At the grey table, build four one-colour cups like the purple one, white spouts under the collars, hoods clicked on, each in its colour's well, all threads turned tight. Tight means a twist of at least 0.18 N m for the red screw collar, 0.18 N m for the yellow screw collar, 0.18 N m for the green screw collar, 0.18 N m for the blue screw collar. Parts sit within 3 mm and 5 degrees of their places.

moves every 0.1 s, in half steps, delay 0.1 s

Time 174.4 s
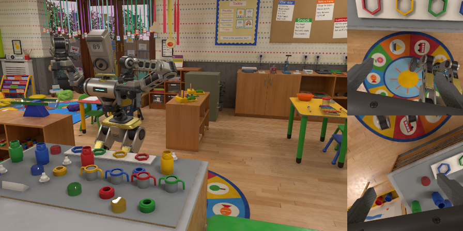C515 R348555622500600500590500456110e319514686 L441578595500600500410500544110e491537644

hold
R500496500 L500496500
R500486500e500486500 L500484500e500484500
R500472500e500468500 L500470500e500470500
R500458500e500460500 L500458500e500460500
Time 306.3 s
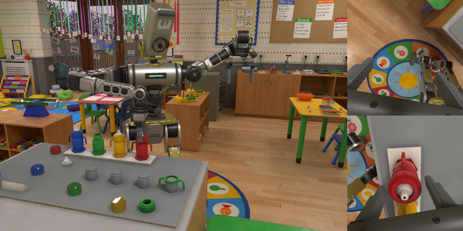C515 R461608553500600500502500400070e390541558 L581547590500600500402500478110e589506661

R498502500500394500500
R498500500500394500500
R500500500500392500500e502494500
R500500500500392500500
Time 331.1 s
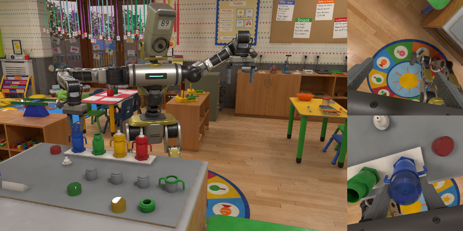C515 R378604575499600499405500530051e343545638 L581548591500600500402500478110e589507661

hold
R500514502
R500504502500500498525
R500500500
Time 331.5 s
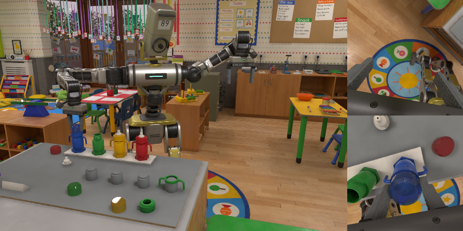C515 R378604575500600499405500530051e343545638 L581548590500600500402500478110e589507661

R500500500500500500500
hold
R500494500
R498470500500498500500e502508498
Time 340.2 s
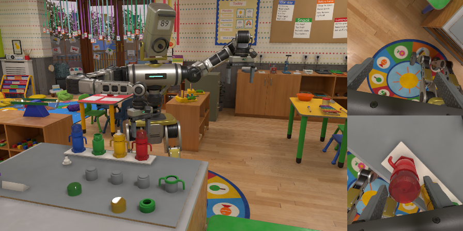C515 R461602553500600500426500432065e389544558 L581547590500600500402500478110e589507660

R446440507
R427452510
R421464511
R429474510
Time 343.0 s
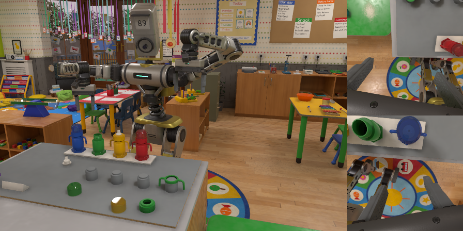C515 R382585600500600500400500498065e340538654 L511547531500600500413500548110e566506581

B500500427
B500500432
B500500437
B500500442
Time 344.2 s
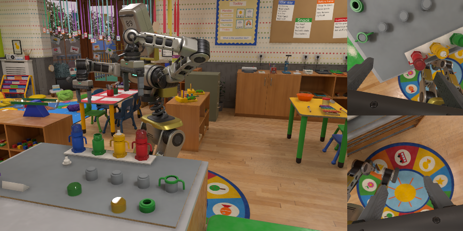C515 R368584640500600500408500539065e354538710 L458547524500600500440500580110e526507545

hold
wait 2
L500500498
L497502493498498502500
L493504485493498505500
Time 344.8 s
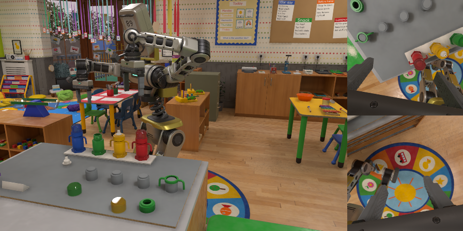C515 R368585640500600500408500539065e354538710 L458547524500600500440500580110e526507545

L490506476488496508500
L488506465484496509500
L483506457482496513500e506504501
L481506448477494516500e508506501
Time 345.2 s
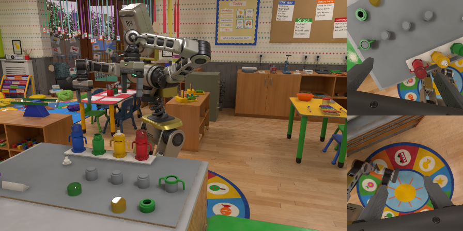C515 R368585640500600500408500539065e354538710 L456549519495600492438503578110e526508544

L478504439473494518500e508510499
L475500433470496519500e509512497
L472494428466498523500e511514498
L470488424461500524500e511516498
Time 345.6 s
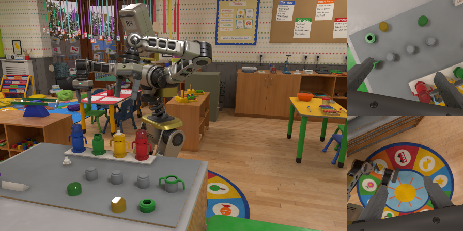C515 R368584640500600500408500539065e354538710 L451549505483595472434510575110e528510544

L469482422459502525500e511518498
L467472423457506527500e513518498
L463464431453510526500e513520498
L460458438451514526500e511522496
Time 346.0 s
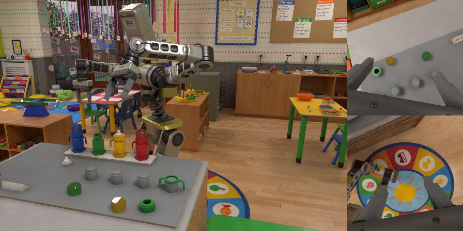C515 R368584640500600500408500539065e354538710 L445545488466577446433520571110e530513544

L456452450449520526500e511524496
L453448466447526523500e513526496
L450448485448532521500e511526496
L446448507448540519500e511528496
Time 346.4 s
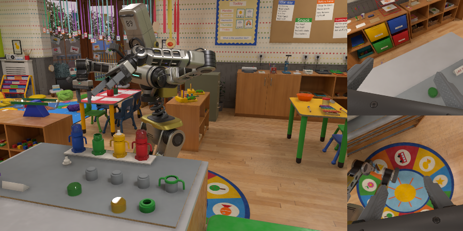C515 R368585640500600500408500539065e354538710 L435535477445544429438535570110e532518543

L447452525447544515500e507528495
L450456540444546509500e509524497
L459458552439548502500e509524497
L470462556432548494500
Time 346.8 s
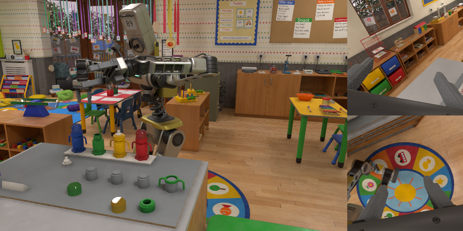C515 R368585640500600500408500539065e354538710 L424525482420510441457559568110e534523542

L485468554425546487500
L495482550420542480500e508510503
L506502548417540474500e508510503
L513526541418538468500e506512501
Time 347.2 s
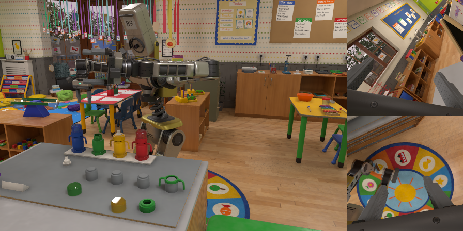C515 R368585640500600500408500539065e354538710 L420518493404494472484592535110e536527543

L523548534423536462500e506512501
L532568524428534457500e506512501
L542582513435532454500e504510501
L555594501441532451500e504510501
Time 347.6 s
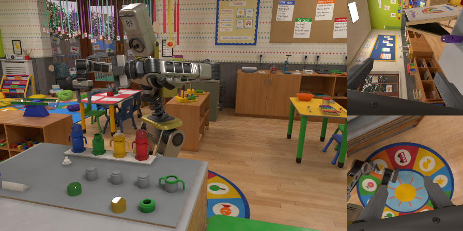C515 R368584640500600500408500539065e354538710 L424528501401514498514596477110e538529543

L566598491446530446500e504510501
L576596481453526445500e500510498
L586592474461524445500e500510498
L594586472469522444500e502508500
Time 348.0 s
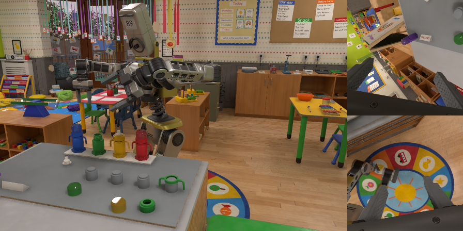C515 R368585640500600500408500539065e354538710 L439549499415553505538567436110e539531544

L600576471475518445500e502508500
L602564471479516446500e500510498
L600552471484514449500e502510500
L598542474488510451500e502508500
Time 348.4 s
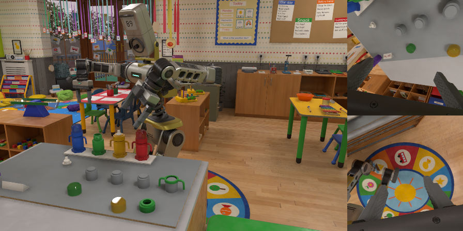C515 R368584640500600500408500539065e354538710 L461566493445583502548534419110e539533544

L593534479491508456500e502508500
L584524484497506461500e498506498
L575516487498502465500e498506498
L566510491499502469500e500506500
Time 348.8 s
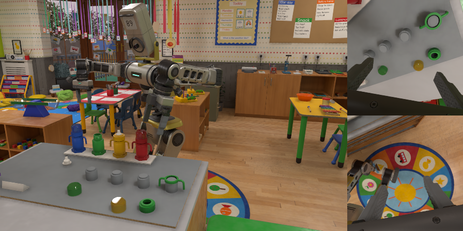C515 R368585640500600500408500539065e354538710 L481573488476597500550512414110e539534543

L558506494500502474500e500504500
L545504496501500480500e498502498
L531502497500500486500e500502500
L520502499500500490500
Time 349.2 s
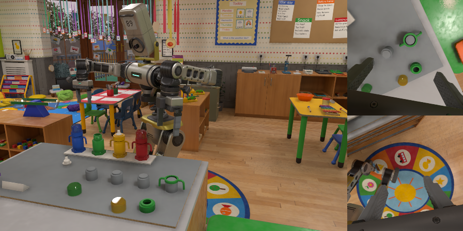C515 R368584640500600500408500539065e354538710 L494575487495600500551502414110e539535543

L512500500
L504500499500500498500
hold
L498500500
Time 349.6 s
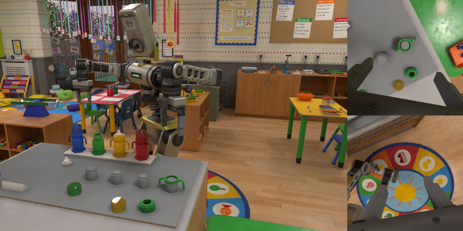C515 R368584640500600500408500539065e354538710 L497575487500600500551500414110e539535543

hold
L498510500500500500468
L500534500
L500558500
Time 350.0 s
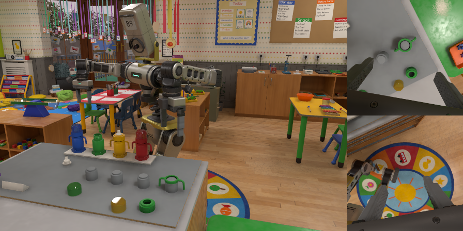C515 R368585640500600500408500539065e354538710 L497576487500600500551500414108e539535543

L500576500
L498586500
L498590502
L500588502
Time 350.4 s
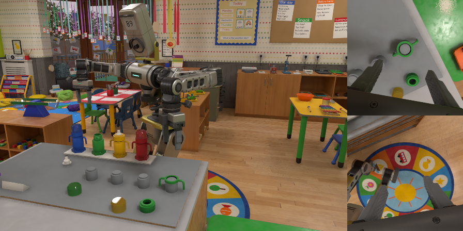C515 R368585640500600500408500539065e354538710 L497592487500600500551500414078e540534544

L500588500
L500584500
L500570500
L500548500
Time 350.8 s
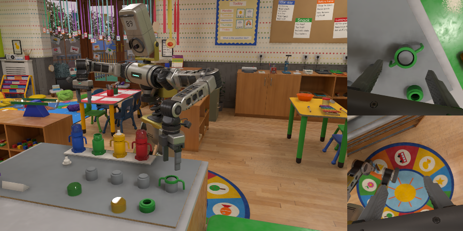C515 R368585640500600500408500539065e354538710 L497611487500600500551500414078e538537542

L500522500
hold
hold
L500516500
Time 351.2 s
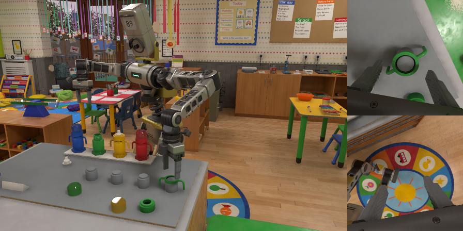C515 R368585640500600500408500539065e354538710 L497618487500600500551500414078e537538541

L500532498
L500536498
L502528500
L500516502
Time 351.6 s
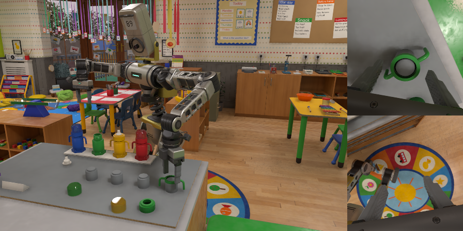C515 R368585640500600500408500539065e354538710 L497623487500600500551500414078e536540540

hold
L500500500
L500500500500502500470
hold
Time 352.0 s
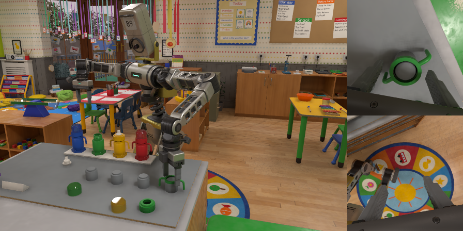C515 R368585640500600500408500539065e354538710 L497625487500600500551500414078e536541540

hold
hold
L500494500
L498464502500500500496
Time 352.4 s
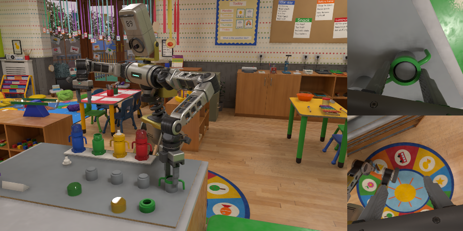C515 R368585640500600500408500539065e354538710 L497625487500600500550500413052e536541540

L490434509
L471426527500498500500
L449434546
L433452560
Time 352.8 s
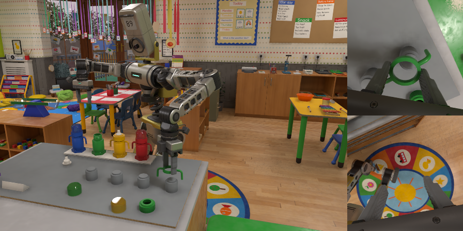C515 R368584640500600500408500539065e354538710 L494614490500600500550500414052e538537542

L425470568500498500500
L421478570
L421478570
L421478572
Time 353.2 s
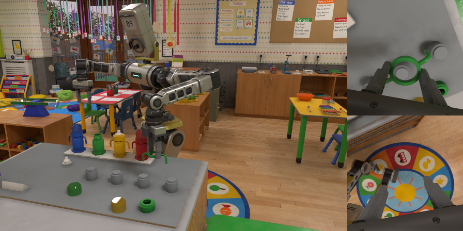C515 R368585640500600500408500539065e354538710 L478605504500600499551499414052e538537542

L421478572502498500500
L423478570
L423476570500498500500e445546468
L421476570e432546468
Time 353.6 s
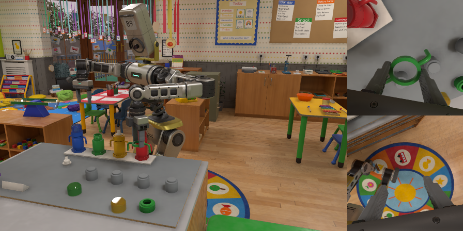C515 R368585640500600500408500539065e354538710 L460600519500600500552500415052e530546536

L421478570500498500500e418546470
L423480572502498500500e413540473
L423478572
L421476570500498500500e396518482
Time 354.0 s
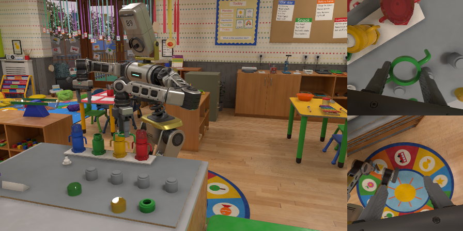C515 R368585640500600500408500539065e354538710 L443595535500600500553500415052e513555529

L421476570e395488486
L421478572e400470491
L423478572502498502500e405462498
L423480570e406454506
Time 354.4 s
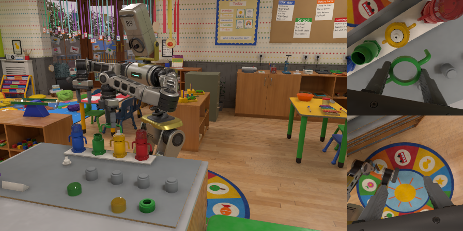C515 R368584640500600500408500539065e354538710 L425590550501600499554499416052e490554526

L423486568e406460514
L437510558e422476519
L454538541500498500500e449500516
L474558522
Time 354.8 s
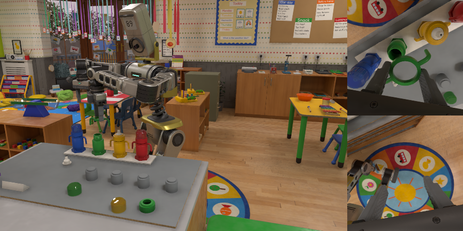C515 R368585640500600500408500539065e354538710 L409588565500600499555499416052e470546528

L490568509
L498566502
L500556500
L500532500
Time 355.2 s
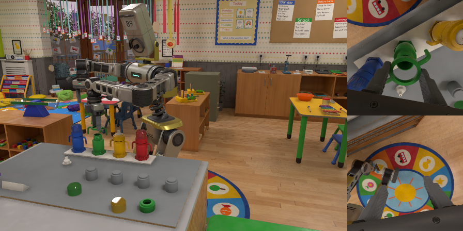C515 R368584640500600500408500539065e354538710 L405602568500600500555499417052e466552530

hold
L500500500
hold
L500502500
L502518500
L502534500
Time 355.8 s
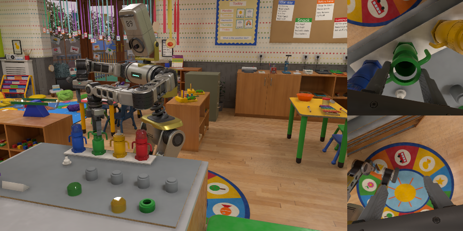C515 R368585640500600500408500539065e354538710 L405606568500600500555500417052e466554530

L500536498
L500530498
L500518500
hold
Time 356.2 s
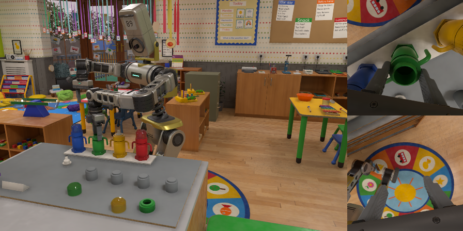C515 R368585640500600500408500539065e354538710 L405614568500600500555500417052e467557531

hold
L500500500500500500516
hold
hold
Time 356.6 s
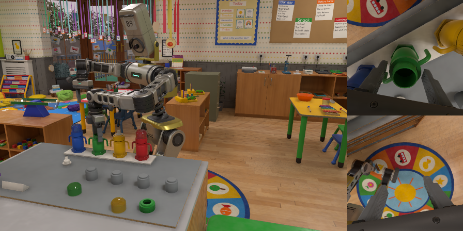C515 R368585640500600500408500539065e354538710 L405614568500600500555500417068e467558531

hold
L500494500
L500466500
L496436497500500500482
L484422487500504500500
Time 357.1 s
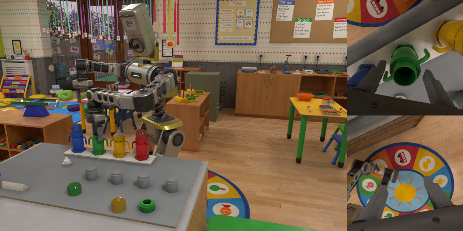C515 R368585640500600500408500539065e354538710 L405611568500600500555500417068e467556530

L468428474500508500500
L450476459500512500500
L436526446500516500500
L431554439500518500500
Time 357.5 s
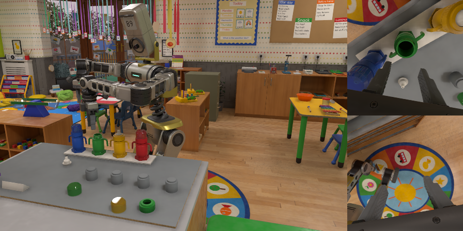C515 R368584640500600500408500539065e354538710 L399598562500600500551500414050e463550531

L431560441500518500500
L431562441500516500500
L435564444500516502500
L447562454498514502500
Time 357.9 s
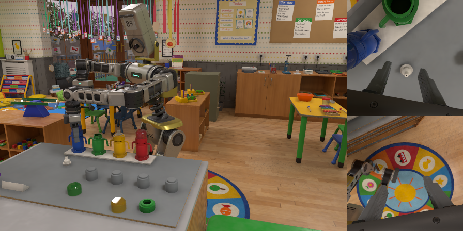C515 R368584640500600500408500539065e354538710 L384610549501600501539500408050e454555536

L463554469498510502500
L481534482
hold
hold
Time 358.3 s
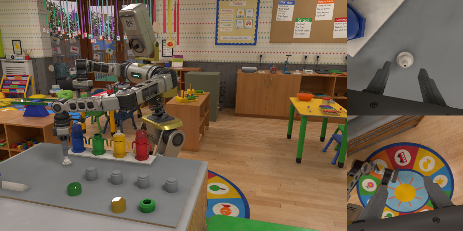C515 R368585640500600500408500539065e354538710 L375621542500600500532500405050e447559542

hold
L500528502
L500552502
L500554502
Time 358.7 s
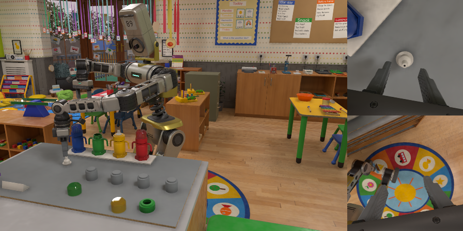C515 R368584640500600500408500539065e354538710 L375623542500600500532500405050e447560542

L500540500
L498522502
L500508500
hold
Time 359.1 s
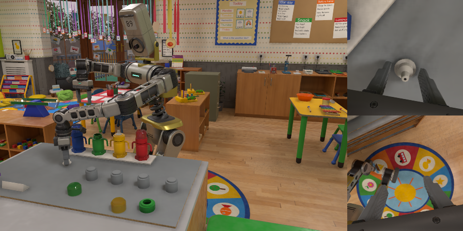C515 R368585640500600500408500539065e354538710 L375632542500600500532500405050e446564544

L500500500500500500472
hold
hold
hold
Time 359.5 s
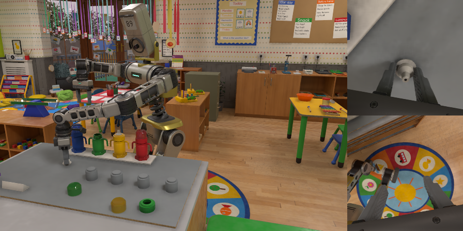C515 R368585640500600500408500539065e354538710 L375633542500600500532500405025e446564544

L500494500
L500466500500500500495
L502436500
L514416511
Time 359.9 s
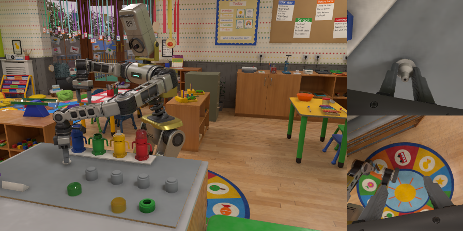C515 R368585640500600500408500539065e354538710 L375629542500600500532500405025e446563543

L528410523
L546422538
L562442551
L571456561
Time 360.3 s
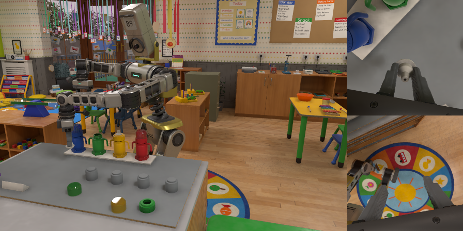C515 R368585640500600500408500539065e354538710 L381611547499600499532500405025e453555537

L574462563
L576466564
L573472561e535488484
L555496548e526494488
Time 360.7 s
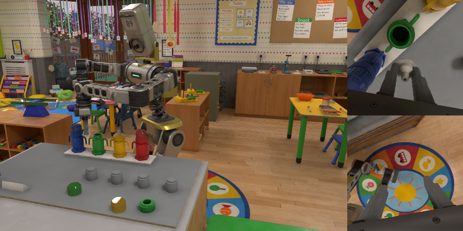C515 R368585640500600500408500539065e354538710 L397602561499600499532500405025e463552531

L533520530
L516520515
L506508503
hold
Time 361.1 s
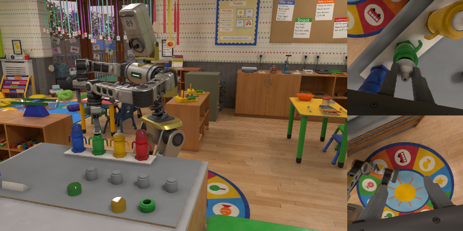C515 R368585640500600500408500539065e354538710 L405603568500600500532500405025e467552530

hold
L498512500
L498520500
L498514500
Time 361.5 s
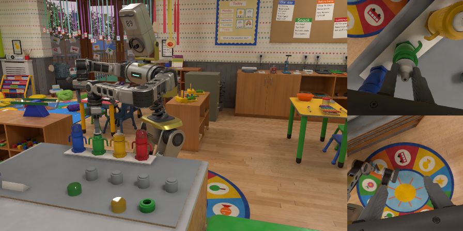C515 R368585640500600500408500539065e354538710 L405605568500600500532500405025e467553530

hold
L500502500
hold
L500500500500500500515
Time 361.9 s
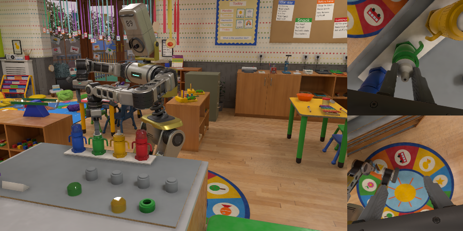C515 R368585640500600500408500539065e354538710 L405607568500600500532500405025e467554530

hold
hold
hold
L500494500
L500466498
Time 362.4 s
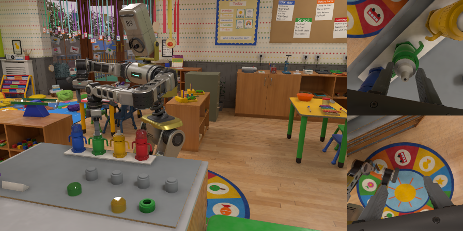C515 R368585640500600500408500539065e354538710 L405606568500600500532500405040e467554530

L506440491500500500538
L522444465500496502500
L539466436500490502500
L551494417500488502500
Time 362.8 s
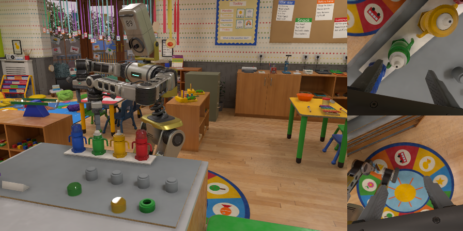C515 R368585640500600500408500539065e354538710 L408596562499600499534500406078e470549529

L553514414497490504500
L554524412497488504500
L556526412497488504500
L556526412497488504500
